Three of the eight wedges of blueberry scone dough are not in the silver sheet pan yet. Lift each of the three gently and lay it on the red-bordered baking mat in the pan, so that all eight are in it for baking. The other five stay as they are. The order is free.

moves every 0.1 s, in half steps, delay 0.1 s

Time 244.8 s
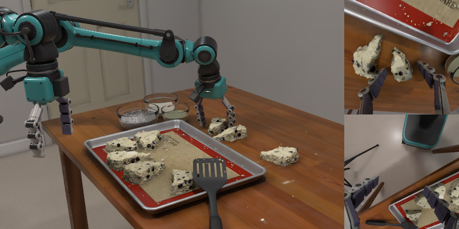C519 R427595474500600500524500597116e330494496 L524627578512597523412500547079e411550577

L498496499500500500466
hold
hold
hold
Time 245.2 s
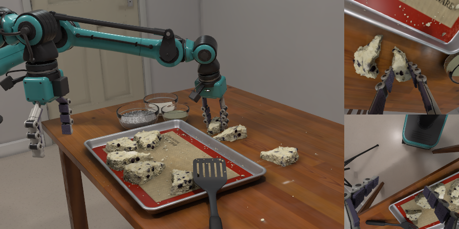C519 R427595474500600500524500597116e330494496 L524627578512597523412500547038e411550577

L500488500
L500468500
L496438495500498500500
L487408485500496500500
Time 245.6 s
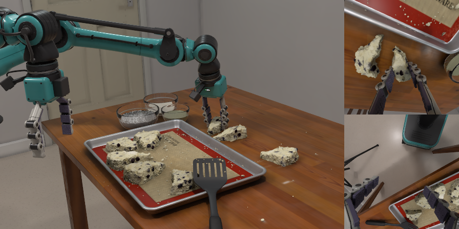C519 R427595474500600500524500597116e330494496 L524624578512597523412500547037e410549577

L473408456500494500500
L455428423500492500500
L442458392500490500500
L432478378500490500500
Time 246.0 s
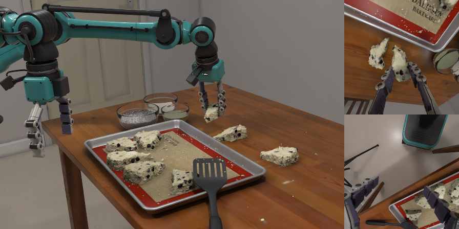C519 R427595474500600500524500597116e330494496 L519611570511597523410500544037e406540573

L431490374500490500500
L429494375500490500500
L429496375500490500500
L428496373500492500500
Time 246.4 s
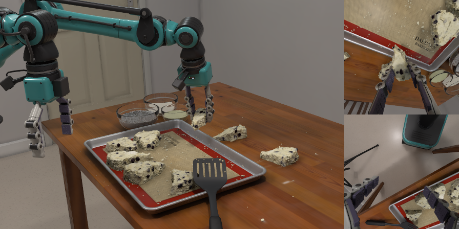C519 R427595474500600500524500597116e330494496 L510610551510597524408500539037e401534566

L431502374498492501500
L432512378499490502500
L442536400499490502500
L461562430501492502500
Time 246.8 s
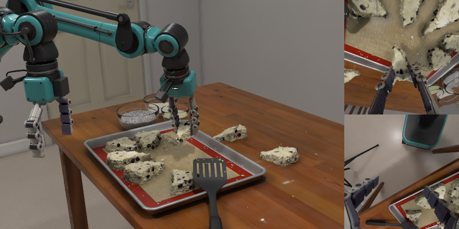C519 R427595474500600500524500597116e330494496 L497611527509597524406500533037e395532555

L479572464
L490566486
L495544497498498501500
hold
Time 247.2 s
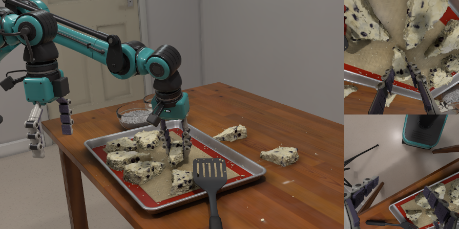C519 R427595473500600500524500597116e330494496 L493622520508596525405499531037e396535552

L498504501
hold
hold
hold
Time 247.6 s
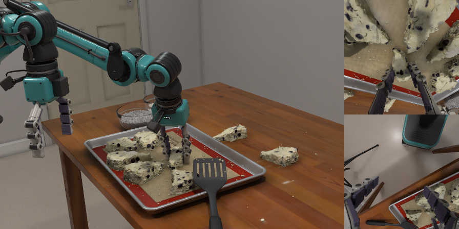C519 R427595474500600500524500597116e330494496 L493625520507597525405500530037e397536552

hold
L499496502
hold
hold
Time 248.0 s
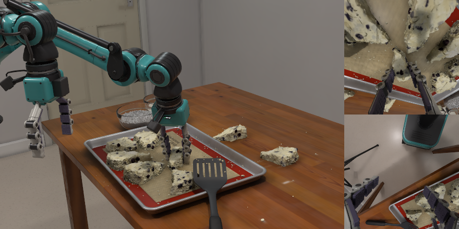C519 R427595474500600500524500597116e330494496 L493625520507597525405499530037e397536552

hold
hold
hold
hold
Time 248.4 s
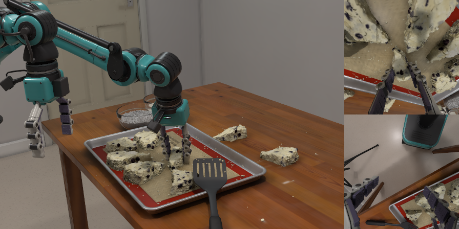C519 R427595474500600500524500597116e330494496 L493625520507597525405500530037e397536552

hold
hold
hold
hold
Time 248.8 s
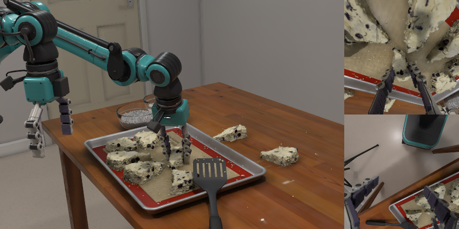C519 R427595474500600500524500597116e330494496 L493625520507597525405500530037e397536552

hold
hold
L499498502500500500540
L499498502500500500540
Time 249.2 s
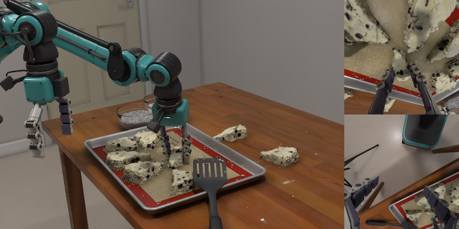C519 R427595474500600500524500597116e330494496 L493625520507597525405500530037e397536552

L499498502500500500540
L498496501500500500540
L498496501500500500536
hold
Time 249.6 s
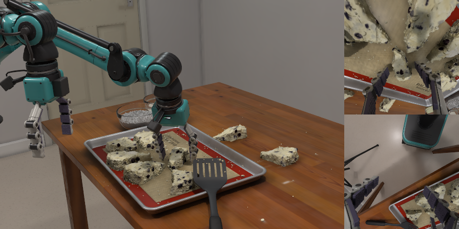C519 R427595474500600500524500597116e330494496 L493625521507597525405499530077e397537552

hold
hold
hold
hold
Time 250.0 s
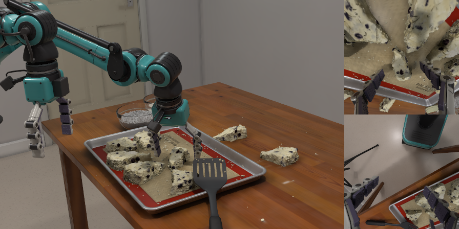C519 R427595474500600500524500597116e330494496 L493625520507597525405499530098e397537552

hold
hold
hold
hold
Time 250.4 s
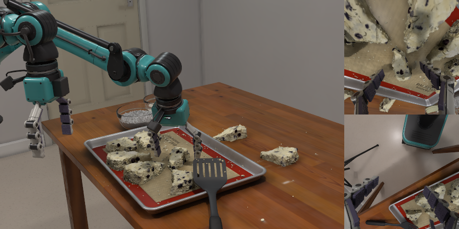C519 R427595474500600500524500597116e330494496 L493625521507597525405499530098e397537552

hold
hold
hold
hold
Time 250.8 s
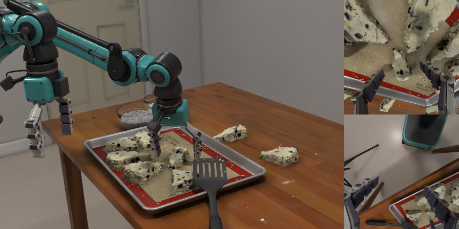C519 R427595474500600500524500597116e330494496 L493625520507597525405499530098e397537552

hold
hold
hold
hold
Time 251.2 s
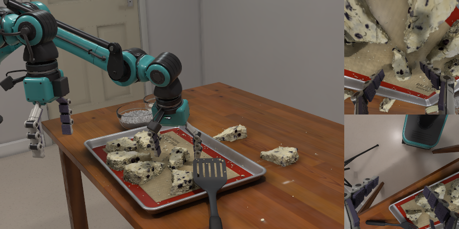C519 R427595474500600500524500597116e330494496 L493625521507597525405499530098e397537552

hold
hold
hold
hold
